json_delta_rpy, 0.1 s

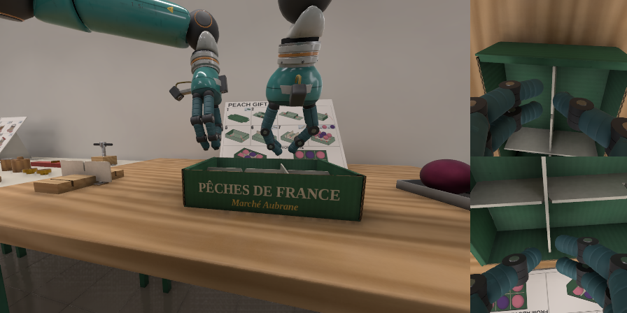R 524 -13 99, 44 4 -90, -4 100 3, 12, tips 0 -15 145, 12 14 146, -12 14 147. L 491 135 106, -10 -13 -99, 99 1 -10, 8, tips 0 13 143, 12 -13 145, -12 -13 145. Base. Camera 179 19 116, 97 21 -12, 21 -98 0

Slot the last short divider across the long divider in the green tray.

{"right": {"position": {"x": 0.2, "y": -0.3, "z": 3.3}, "rotation": {"roll": -0.6, "pitch": 0.0, "yaw": 0.3}}, "left": {"position": {"x": -0.9, "y": 21.3, "z": 2.2}, "rotation": {"roll": 2.8, "pitch": -0.2, "yaw": 0.0}, "grip": 0.13, "middle": {"middle_x": 0.0, "middle_y": -1.7, "middle_z": 0.1}}}
